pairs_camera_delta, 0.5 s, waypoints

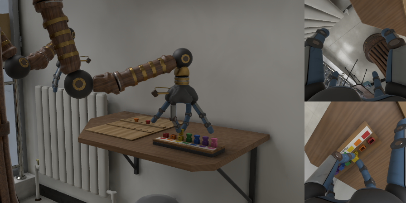R 117 108 1487, -1 99 16, 61 -12 78, 12, tips 0 -16 179, 141 0 162, 0 16 179, -137 0 165. L -455 -79 2001, 0 99 17, 88 8 -47, 195, tips 0 110 179, 110 0 179, 0 -110 179, -110 0 179. Camera 432, 0 -99 -17

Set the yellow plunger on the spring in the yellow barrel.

R: position x=+0 y=+8 z=+1 grip=-12 thumb thumb_x=+0 thumb_y=+2 thumb_z=-1 index index_x=+0 index_y=+0 index_z=+0 middle middle_x=+0 middle_y=-4 middle_z=-2 ring ring_x=+0 ring_y=+0 ring_z=+0 | L: position x=+0 y=+0 z=+0
